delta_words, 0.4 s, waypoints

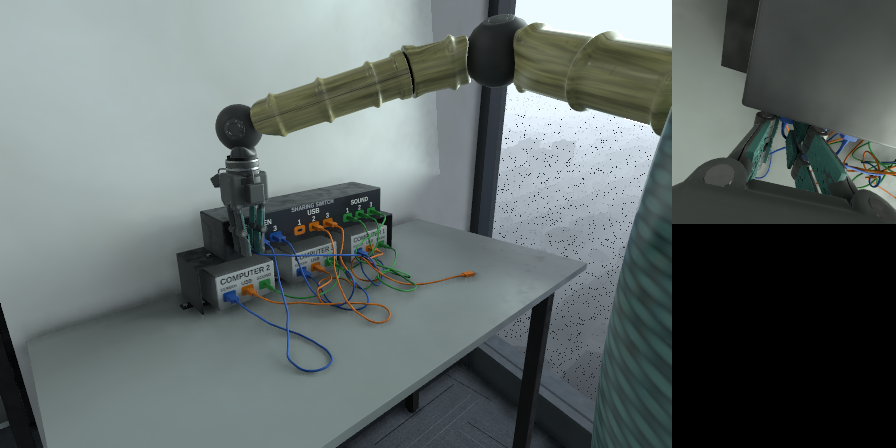R -183 284 779, 0 100 -1, 76 1 65, 18. Camera 430, -1 30 95, 100 2 0

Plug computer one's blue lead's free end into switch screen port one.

R left 1 up 1 away 1 tipaway 1 tipleft 1 open 14
